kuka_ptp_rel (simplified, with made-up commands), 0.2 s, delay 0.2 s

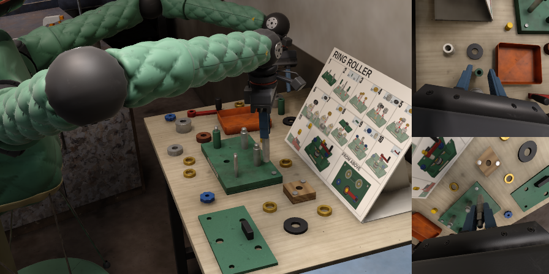R joints -34 121 36 114 111 -78 -109, 674 -415 150, 1 -1 -100, -52 -85 0, 15. L joints 102 23 -105 77 -48 66 -64, 887 -55 87, -16 -51 -85, -95 30 0, 36. Torso joints 456. Camera 254 -1399 700, 23 86 -46, 95 -30 -8

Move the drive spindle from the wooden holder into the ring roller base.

R: PTP_REL {A1 0.13, A2 1.89, A3 0.85, A4 3.80, A5 0.78, A6 1.91, A7 4.67}
R: GRIP(0.0)
